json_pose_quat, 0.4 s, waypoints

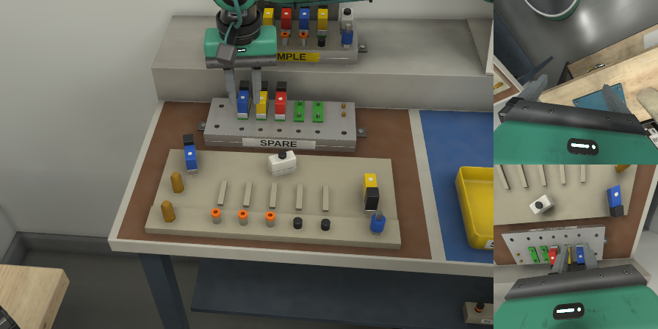R 710 -245 89, 0 0 -100, 76 66 0, 29. L 498 315 220, 0 0 -100, 0 100 0, 110. Base. Camera 226 255 636, 49 -50 -72, -75 -66 -5
{"right": {"position": [0.710, -0.245, 0.089], "rotation": [0.001, -0.415, -0.910, 0.001], "gripper": 0.029}, "left": {"position": [0.498, 0.315, 0.220], "rotation": [0.001, 0.000, -1.000, 0.000], "gripper": 0.110}, "base": [0.000, 0.000, 0.000]}

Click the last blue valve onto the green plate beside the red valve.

{"right": {"position": [0.738, -0.143, 0.067], "rotation": [0.002, -0.350, -0.937, -0.001]}, "left": {"position": [0.497, 0.316, 0.220]}}
